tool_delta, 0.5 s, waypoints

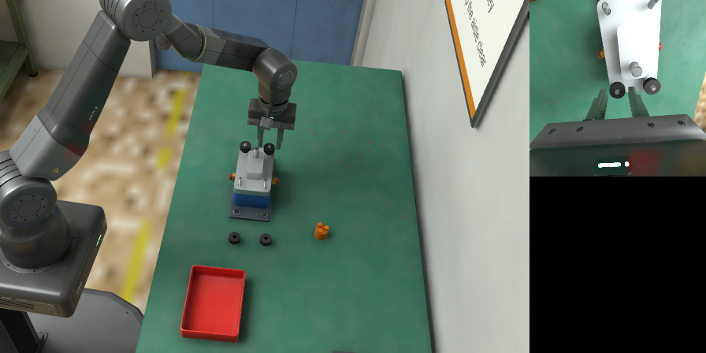R 78 1062 1049, 0 100 0, -99 0 12, 34. Base. Camera 1175, 5 75 66, 100 -6 0

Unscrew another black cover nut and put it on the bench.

R500500507500500569500
